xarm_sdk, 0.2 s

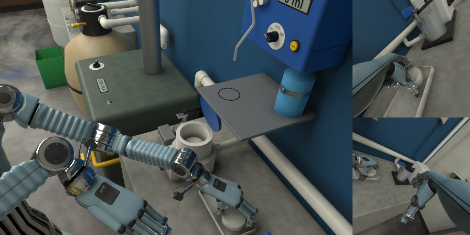R 615 29 259, 0 0 -100, 100 0 0, 108, tips 16 23 126, 25 155 127, 7 155 127, -11 156 122, -28 156 103. L 801 275 33, 9 0 -100, -100 0 -9, 74, tips 16 -45 128, 26 -135 127, 6 -135 127, -9 -62 59, -22 -62 52. Camera 808 -222 838, -29 71 -64, 93 38 0
right.set_servo_cartesian([615.5, 28.6, 259.2, -179.9, 0.0, 90.0])
right.set_gripper_position(850)
right.move_thumb(16.1, 22.8, 126.3)
right.move_index(24.9, 155.2, 127.3)
right.move_middle(6.5, 155.1, 127.3)
right.move_ring(-11.4, 155.8, 122.5)
right.move_little(-28.0, 155.9, 103.0)
left.set_servo_cartesian([801.4, 275.4, 33.5, -175.0, 0.3, -90.1])
left.set_gripper_position(581)
left.move_thumb(15.8, -44.9, 128.2)
left.move_index(26.0, -135.0, 127.3)
left.move_middle(6.0, -135.3, 127.5)
left.move_ring(-9.3, -62.3, 59.2)
left.move_little(-21.7, -62.0, 51.7)

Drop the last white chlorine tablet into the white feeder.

right.set_servo_cartesian([614.7, 28.6, 259.8, -180.0, 0.0, 90.0])
left.set_servo_cartesian([790.2, 281.0, 72.1, -173.8, 0.5, -90.8])
left.set_gripper_position(464)
left.move_thumb(16.0, -56.7, 128.6)
left.move_index(24.9, -124.0, 128.1)
left.move_middle(6.2, -124.2, 127.2)
left.move_ring(-9.9, -63.5, 58.7)
left.move_little(-21.6, -62.9, 50.8)
